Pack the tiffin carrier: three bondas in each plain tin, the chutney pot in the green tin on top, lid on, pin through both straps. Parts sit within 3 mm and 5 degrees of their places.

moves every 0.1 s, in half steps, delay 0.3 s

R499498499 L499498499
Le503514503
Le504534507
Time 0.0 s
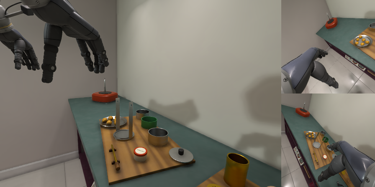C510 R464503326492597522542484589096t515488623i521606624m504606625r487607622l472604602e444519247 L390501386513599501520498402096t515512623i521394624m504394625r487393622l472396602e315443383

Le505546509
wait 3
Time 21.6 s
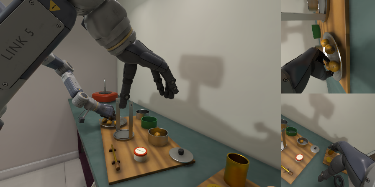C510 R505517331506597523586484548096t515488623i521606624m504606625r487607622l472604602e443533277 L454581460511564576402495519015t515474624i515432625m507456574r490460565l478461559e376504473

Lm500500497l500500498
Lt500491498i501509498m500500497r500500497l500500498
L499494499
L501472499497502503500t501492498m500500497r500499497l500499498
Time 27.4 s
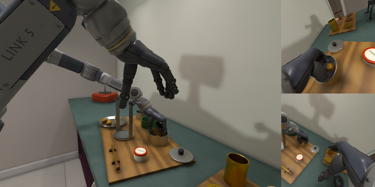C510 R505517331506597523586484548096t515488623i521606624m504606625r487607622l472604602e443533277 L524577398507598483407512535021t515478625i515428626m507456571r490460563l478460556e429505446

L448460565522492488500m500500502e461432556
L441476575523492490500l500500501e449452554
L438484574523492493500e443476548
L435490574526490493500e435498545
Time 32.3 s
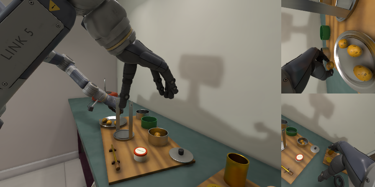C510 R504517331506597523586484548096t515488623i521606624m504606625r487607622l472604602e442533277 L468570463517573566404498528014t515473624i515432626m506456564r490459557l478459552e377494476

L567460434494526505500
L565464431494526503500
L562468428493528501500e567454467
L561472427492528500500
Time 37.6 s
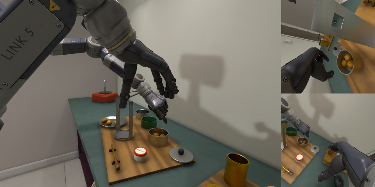C510 R505517331506597523586484548096t515488623i521606624m504606625r487607622l472604602e442533277 L529557406551585511467508594022t515478624i515426625m506456566r490458558l478459552e436470446

L422492575507498496500m500500502r500500502
L414502569507498496500m500500502l501500502
L409512560506498495500r500500502
L406518554505500493500l501500501
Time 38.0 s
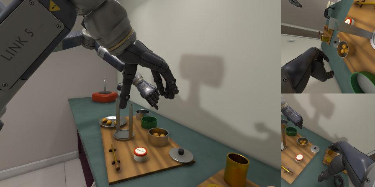C510 R505518331506597523586484548096t515488623i521606624m504606625r487607622l472604602e442533277 L518548424554582519465501594022t515479624i515427626m506456573r490460563l478460557e424459457

L404524548505500493500
L401528543505498493500l500501501
L400530538505498493500
L399534534505500493500
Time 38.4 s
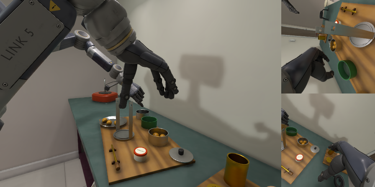C510 R505517331506597523586484548096t515488623i521606624m504606625r487607622l472604602e442533277 L499550438557579524464498593022t515479624i515427626m506456574r490460566l479460559e405460470

L398536527503502492500
L398538521503502492500
L399540516506500492500
L403540509506500492500
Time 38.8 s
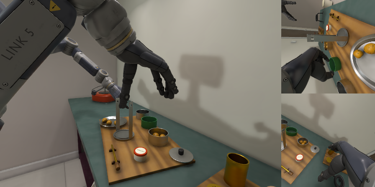C510 R505517331506597523586484548096t515488623i521606624m504606625r487607622l472604602e442533277 L478557447561574527463497593022t515479624i515427626m506456574r490460566l478461560e380469478

L411538502505502490500
L434530498506502492500
L459518496506502495500
L480510496
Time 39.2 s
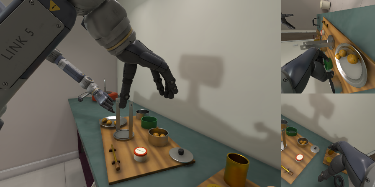C510 R505517331506597523586484548096t515488623i521606624m504606625r487607622l472604602e442533277 L456565451567569529464496593022t515479624i515427626m506456574r490460566l478461560e353482475

L495502497500500500500
L500500500
hold
L497502500t501504500i500497500
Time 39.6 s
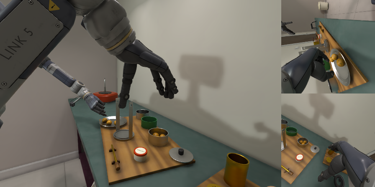C510 R504517331506597523586484548096t515488623i521606624m504606625r487607622l472604602e443533277 L446570451570564530465494594022t515479624i515427626m506456574r490460566l478461560e340489469

L499516499
L499534499t500503500
L499540499
L497536500
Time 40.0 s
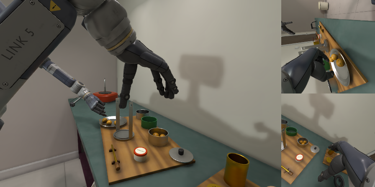C510 R505517331506597523586484548096t515488623i521606624m504606625r487607622l472604602e443533277 L446570451570564530465495593023t515479624i515427626m506456574r490460566l478461560e340490469

L497528500
L499522499
L499512499
hold
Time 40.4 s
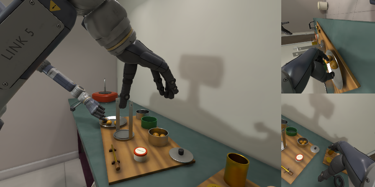C510 R505517331506597523586484548096t515488623i521606624m504606625r487607622l472604602e443533277 L446578451570564530465495593027t515482624i515424626m506456574r490460566l478461560e341497468

hold
Lt500495500i500505500
Lt500487500i500513500
Lt500495499i500504499m500500499
Lt500499500i500503500m499500500
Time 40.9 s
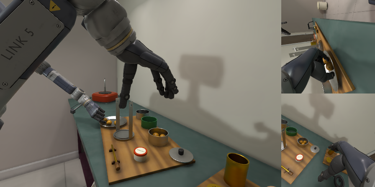C510 R505517331506597523586484548096t515488623i521606624m504606625r487607622l472604602e442533277 L446581451570564530465495593027t515482624i515424626m506456574r490460566l478461560e341499467

Lt500498500i500505499
Lt501493499i501510498m500500498r500500498l501499498
Lt501491498i501510497m501500497r500500497
Lt501491498i501509498m501500497l501499497
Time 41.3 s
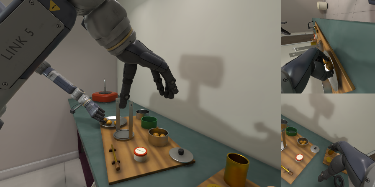C510 R505517331506597523586484548096t515488623i521606624m504606625r487607622l472604602e442533277 L446581451570564530465495593017t515476624i515431625m506456574r490460566l478461560e341499467

Lm500500497r500500497
Lm500500497r500500497l501500498
Lm500500497l500500498
L499494499m500500497r500500497l500500498
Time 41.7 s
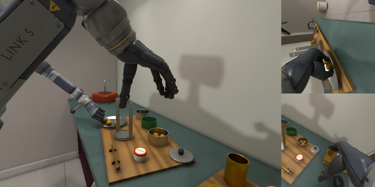C510 R505517331506597523586484548096t515488623i521606624m504606625r487607622l472604602e442533277 L446581451570564530465495593014t515475624i515435625m507456571r490460563l479460557e341499467

L504476502
L517458507497496500500t500491498m500500497r500499497l500499498
L545460524494490503500
L574470538493486504500m500500497r500499498l500499498
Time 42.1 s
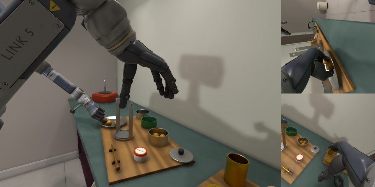C510 R505517331506597523586484548096t515488623i521606624m504606625r487607622l472604602e442533277 L446580451570564530465495593014t515475624i515435625m507456567r490460560l479460554e341499467

L591476545491482505500
L592478546488480508500
L591478545487480509500m500499499r500499499l500499499
L592476543487478509500
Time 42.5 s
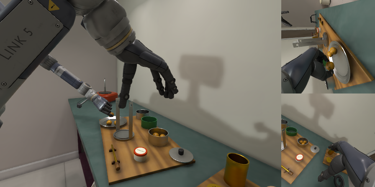C510 R505517331506597523586484548096t515488623i521606624m504606625r487607622l472604602e442533277 L458573457566567533457498590014t515474624i515435625m507456564r490459557l478459552e350492473

L594476542487476512500
L594478542487474512500r500499499
L595482544488474513500
L592486543486474515500
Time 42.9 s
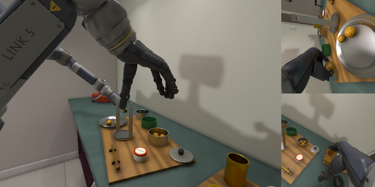C510 R505517331506597523586484548096t515488623i521606624m504606625r487607622l472604602e442533277 L479569468555576535443503582014t515474624i515435625m507455563r490458556l478458551e372485478

L588494542491478514500
L579502537497484511500
L557506527501490507500e566520465
L533506519e536528481
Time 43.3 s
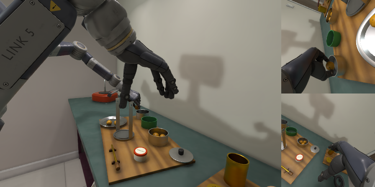C510 R505517331506597523586484548096t515488623i521606624m504606625r487607622l472604602e442533277 L499566477539585536428504570014t515474624i515435625m507455563r490457556l478458551e399474474

Re504500502 L512504511501498501500e516520491
L501500501
L499498499501500499500
hold
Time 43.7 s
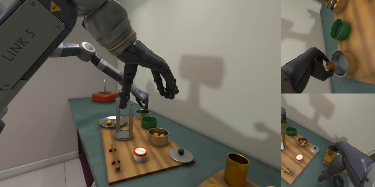C510 R505518331506597523586484548096t515488623i521606624m504606625r487607622l472604602e443534277 L511568483533587538424500565014t515474624i515435625m507455563r490457556l478458551e414477467

hold
L495520497
L493538495e499542499
L495542497e499554499
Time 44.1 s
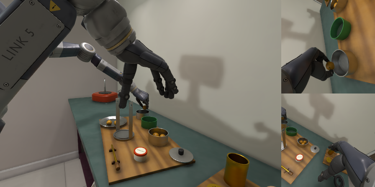C510 R505517331506597523586484548096t515488623i521606624m504606625r487607622l472604602e443534277 L511568483533587538424500565014t515474624i515435625m507455563r490457556l478458551e415478467

L494536500e497548497
L496532498e502538493
L499522499e506528492
L497512497e506518495
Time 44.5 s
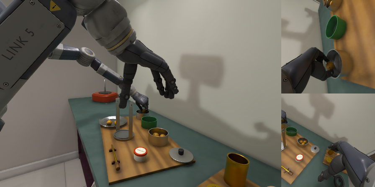C510 R505517331506597523586484548096t515488623i521606624m504606625r487607622l472604602e442533277 L510575483532587538424500565014t515474624i515435625m507455563r490457556l478458551e414484467

Le503508497
L499498499
hold
Lt500494499i501505499
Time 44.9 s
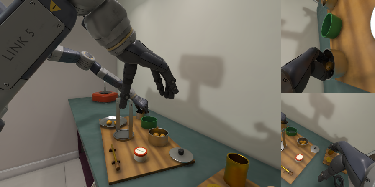C510 R505517331506597523586484548096t515488623i521606624m504606625r487607622l472604602e443534277 L510580483533587538424500565014t515474624i515435625m507455563r490457556l478458551e414490466

Lt500498500i500502500
Lt500501500i500499500
Lt500502500i500498500
Lt500503500i500497500
Lt500503500i500497500
Lt500502500i500496500m500501503r500501502l500501501
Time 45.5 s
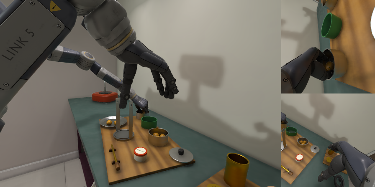C510 R505517331506597523586484548096t515488623i521606624m504606625r487607622l472604602e442534277 L510580483533587538424500565016t515475624i515434626m507455563r490457556l478458551e414490466

Lm500501506r500503503l501502504
Lr500503503l501502504
Lr500500502l501501503
Lr500500501
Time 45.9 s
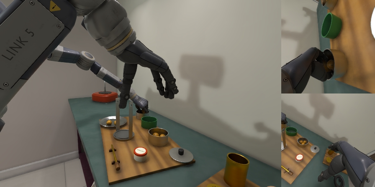C510 R505517331506597523586484548096t515488623i521606624m504606625r487607622l472604602e442534277 L510580483533587538424500565020t515478624i515430625m507456563r490458556l478458551e414490466

Lm500500501r500500501l500500501
Lr500500501
hold
Lr500499501
L497492500
L499468499
L495444497m500500501r500500502l500500501
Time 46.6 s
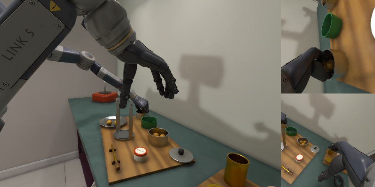C510 R505517331506597523586484548096t515488623i521606624m504606625r487607622l472604602e442534277 L510580483533587538424500565021t515479624i515428625m507456569r490460560l478460556e414490466

L480436486501498499500m500500503l500500502
L462446472503496497500m500500503
L436474455503496495500m499500503r500500502
L417498440506496492500l501500501
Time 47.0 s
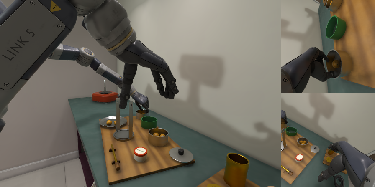C510 R505517331506597523586484548096t515488623i521606624m504606625r487607622l472604602e442534277 L509572482533586538424500565021t515479624i515428625m507456570r491459562l478460556e413484467

L409508434509494489500m500500502r500500502
L409508431512494489500r500500502l500500501
L412510428510496491500l500501501
L412508428512496489500e443530511
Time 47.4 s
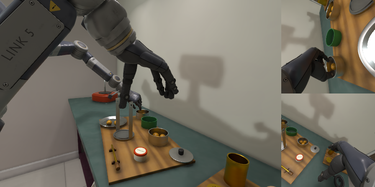C510 R505517331506597523586484548096t515488623i521606624m504606625r487607622l472604602e442534277 L495568472535583543421501562021t515479624i515428625m506457573r491459564l479460558e401474474

L412506428512496489500
L413504430509496492500
L417502434506498495500
L425502441504500496500
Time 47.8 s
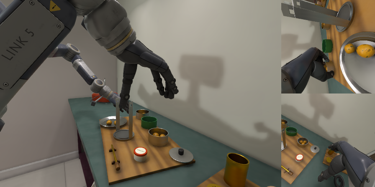C510 R505517331506597523586484548096t515488623i521606624m504606625r487607622l472604602e443534277 L476569458540575552419503559021t515479624i515428625m507457574r491460566l479461559e386478478

L444502456501500499500e456536493
L465502473e468526494
L482500486
hold
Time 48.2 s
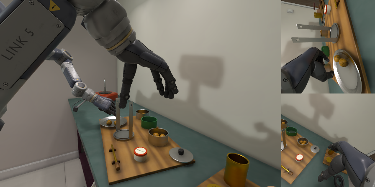C510 R505517331506597523586484548096t515488623i521606624m504606625r487607622l472604602e443534277 L459570444543572555419504558021t515479624i515428625m507457574r491460566l479461559e373486478

hold
hold
L499518499t500504500i500496500
L499536499
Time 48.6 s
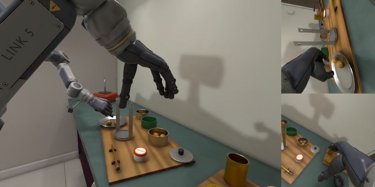C510 R505517331506597523586484548096t515488623i521606624m504606625r487607622l472604602e443533278 L456570442542572555419503558021t515479624i515428625m507457574r491459566l479461559e368489477

L499540499
L499536499
L499530499
L497522500
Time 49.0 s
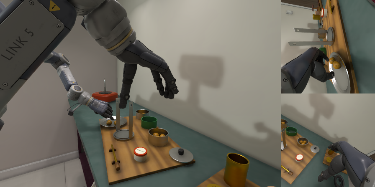C510 R505517331506597523586484548096t515488623i521606624m504606625r487607622l472604602e443533277 L456575442542572555419503558026t515482624i515425625m507457574r491459566l479461559e368493477

L497512500
hold
hold
hold
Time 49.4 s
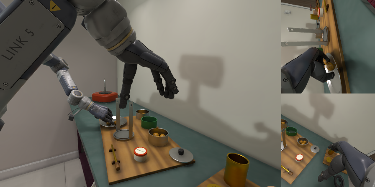C510 R505517331506597523586484548096t515488623i521606624m504606625r487607622l472604602e443533277 L456581442542572555419503558027t515482624i515424625m507457574r491459566l479461559e367499475

Lt500490500i500509500
Lt500487500i500512500
Lt500494500i500506500
Lt501496499i501504499m500500499r500500499
Lt501492498i501508498m500500497r500500497l501500497
hold
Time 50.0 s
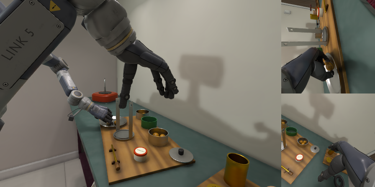C510 R505517331506597523586484548096t515488623i521606624m504606625r487607622l472604602e443533277 L456581442542572555419503558017t515476625i515430626m507457574r491459566l479461559e367500475

Lt501491498i501509498m500500497r499500497
Lt501491498m500500497r499500497l501500498
Lm500500497l500500498
Lm500500497r500500497l500500498
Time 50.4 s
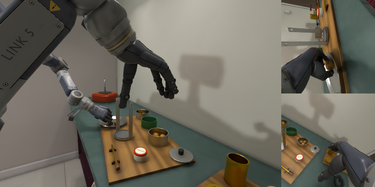C510 R505517331506597523586484548096t515488623i521606624m504606625r487607622l472604602e443533277 L456581442542572555419503558015t515475624i515432625m507456572r491460563l479461557e367500475

Lm500500497l500500498
L501486501499500501500m500500497r500499497l500499498
L505464503496498501500
L520454514491494502500m500500497r500499498l500499498
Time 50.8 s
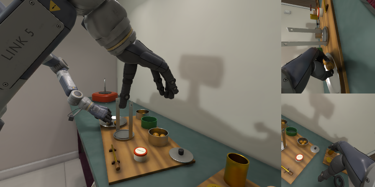C510 R505517331506597523586484548096t515488623i521606624m504606625r487607622l472604602e443533277 L456581442542572555419503558015t515474624i516432625m507456568r490460560l479461555e367500475

L546460534484486506500
L565470546477482510500e572434511
L571478546474482510500m500499499r500499499l500499499e578430506
L568482543474480510500e574438498
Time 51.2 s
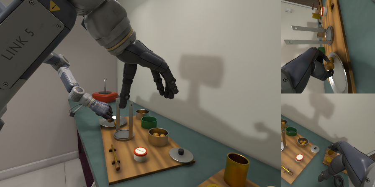C510 R505517331506597523586484548096t515488623i521606624m504606625r487607622l472604602e443533278 L458575444540574554417504556015t515474624i516432625m507456565r490459558l478460552e369493477

L564484542474480510500
L559484539473480508500
L555484537473480508500
L553488536473482508500
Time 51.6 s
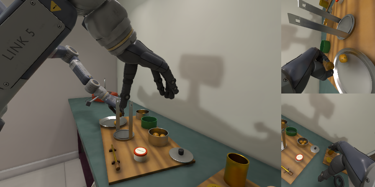C510 R505518331506597523586484548096t515488623i521606624m504606625r487607622l472604602e442533278 L472571453527586543410507543015t515474624i516432625m507456563r490458556l478459551e385479478

L552490534473482508500
L545490529477484507500
L533492519484488503500
L522494513489492502500e531490480
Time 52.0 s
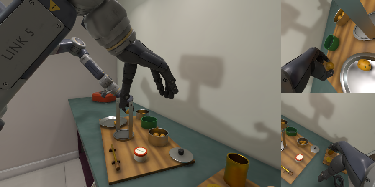C510 R505517331506597523586484548096t515488623i521606624m504606625r487607622l472604602e443534277 L485569461515595527404508528015t515474624i516432625m507455563r490458556l478459551e399467474

L516496509489494502500e515504492
L516496512488492505500e507514499
L521500521484488506500e511528501
L535500530478484509500e513540499
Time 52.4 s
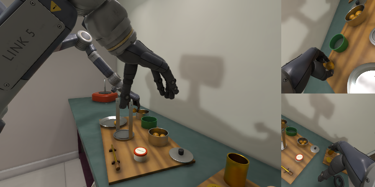C510 R505518331506597523586484548096t515488623i521606624m504606625r487607622l472604602e443534277 L493567465510598515402507518015t515474624i516432625m507455563r490458556l478459551e411460467

L543500534474484507500
L542500535474486507500
L532500527478490506500e519556491
Re499500501 L520500520487494504500e515550492
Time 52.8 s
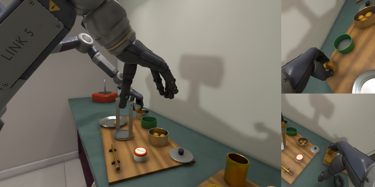C510 R505517331506597523586484548096t515488623i521606624m504606625r487607622l472604602e443534277 L499567469504600503401504509015t515474624i516432625m507455563r490458556l478459551e413466467

L508500512493496501500
L501498504
hold
hold
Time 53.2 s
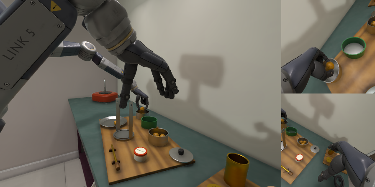C510 R505517331506597523586484548096t515488623i521606624m504606625r487607622l472604602e442534278 L506568475500599487400500501015t515474624i516432625m507455563r490458556l478459551e417477465

L500518497
L499536496e504546496
L497540497e497554497
L497534500e500546494
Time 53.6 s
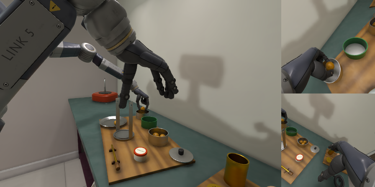C510 R505517331506597523586484548096t515488623i521606624m504606625r487607622l472604602e442534278 L507568476500599486400500500015t515474624i516432625m507455563r490458556l478459551e417478465

L497528500
L497522497
hold
L499502499
